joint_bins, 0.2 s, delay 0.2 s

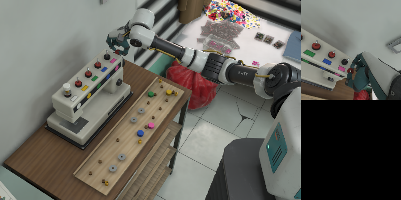R joints 27 48 81 27 -78 28, 504 -599 251, -1 0 -100, 80 -60 -1, 8, tips 18 30 107, 18 62 108, 7 45 65, -10 42 57, -22 41 52. Torso joints 390. Base. Camera 439 495 1207, -5 -66 -75, -100 0 7

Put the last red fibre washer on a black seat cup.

139 123 115 123 130 120 0 128 128 128 128 128 128 128 128 128 128 128 128 128 128 128 128 128 128 128
